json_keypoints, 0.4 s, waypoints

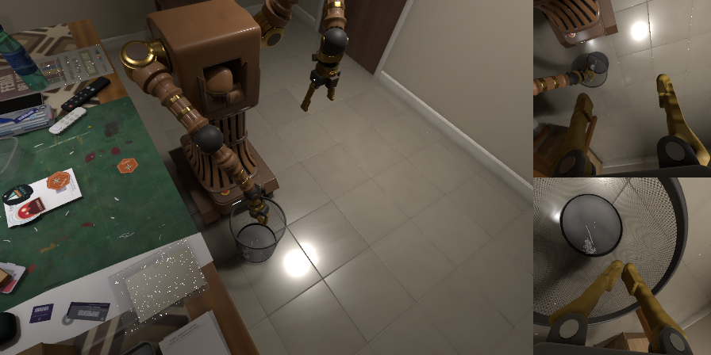R 488 -20 291, 28 13 -95, 85 43 31, 1. L 388 230 807, 0 0 -100, 0 100 0, 100. Camera 900 -339 1428, -44 34 -83, 53 85 6
{"right": {"points": [454.4, -35.7, 405.1, 479.0, -24.4, 287.7, 497.0, -15.2, 294.3]}, "left": {"points": [387.8, 229.8, 927.3, 387.7, 290.1, 807.4, 387.6, 170.1, 807.1]}}

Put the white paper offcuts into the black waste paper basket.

{"right": {"points": [439.8, -45.0, 352.1, 468.2, -36.0, 235.2, 489.6, -26.2, 243.9]}, "left": {"points": [387.7, 229.7, 927.2, 387.7, 290.0, 807.4, 387.7, 170.0, 807.1]}}
